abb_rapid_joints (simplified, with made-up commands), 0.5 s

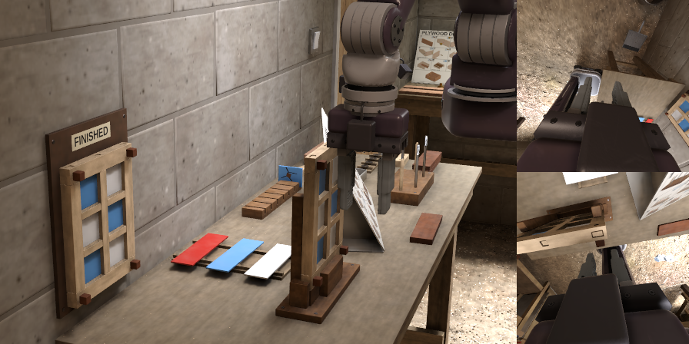R joints -40 41 -9 129 1 20 40, 323 36 334, -1 0 -100, 0 -100 0, 30. L joints 78 36 18 76 0 50 12, 161 651 385, -1 -1 -100, 100 0 -1, 40. Torso joints 942. Base. Camera -72 1645 710, 35 -90 -27, -93 -36 1
T_ROB_R: MoveAbsJ [-40.4,40.9,-9.2,128.6,0.9,19.5,39.8], v10, fine, tool0;
T_ROB_R: g_MoveTo 30.4;
T_ROB_L: MoveAbsJ [78.0,36.1,18.1,76.0,-0.1,50.2,11.7], v10, fine, tool0;
T_ROB_L: g_MoveTo 39.6;
Set_torso [942.4];
Set_base [0.0,0.0,0.0];

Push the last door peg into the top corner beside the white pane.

T_ROB_R: MoveAbsJ [-34.0,21.6,-11.9,139.4,0.6,31.0,33.3], v300, fine, tool0;
T_ROB_R: g_MoveTo 47.1;
T_ROB_L: MoveAbsJ [78.0,36.3,18.1,75.9,-0.1,50.3,11.7], v20, fine, tool0;
Set_base [-0.7,0.1,0.0];
